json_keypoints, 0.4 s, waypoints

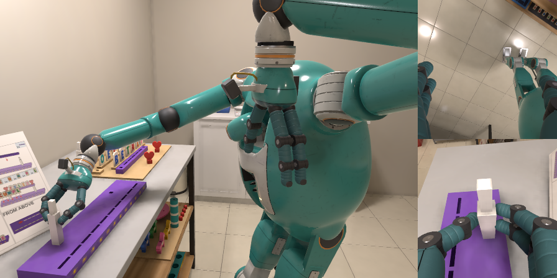R 667 16 93, 38 74 -56, 89 -46 0, 16, tips 0 -17 145, 12 16 146, -12 16 147. L 272 354 325, 0 0 -100, 0 -100 0, 126, tips 0 75 145, 12 -74 147, -12 -74 147. Base. Camera 505 760 488, -29 -92 -27, -95 31 0
{"right": {"points": [620.9, -72.2, 160.1, 650.9, 24.6, 93.4, 683.1, 7.8, 93.3], "thumb": [0.0, -17.1, 145.5], "index": [11.5, 16.3, 146.5], "middle": [-11.5, 16.4, 146.6]}, "left": {"points": [272.2, 354.1, 445.0, 272.3, 281.0, 325.0, 272.0, 427.1, 324.9], "thumb": [0.0, 75.1, 145.4], "index": [11.5, -74.0, 146.6], "middle": [-11.5, -74.0, 146.5]}, "base": [0.0, 0.0, 0.000]}

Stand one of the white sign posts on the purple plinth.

{"right": {"points": [618.7, -75.8, 163.6, 642.7, 24.0, 96.7, 686.6, 1.0, 96.5], "thumb": [0.0, -25.7, 145.6], "index": [11.5, 24.6, 146.6], "middle": [-11.5, 24.9, 146.7]}, "left": {"points": [272.4, 354.0, 445.2, 272.3, 281.0, 325.2, 272.4, 427.1, 325.2]}, "base": [-0.1, -0.1, 0.000]}
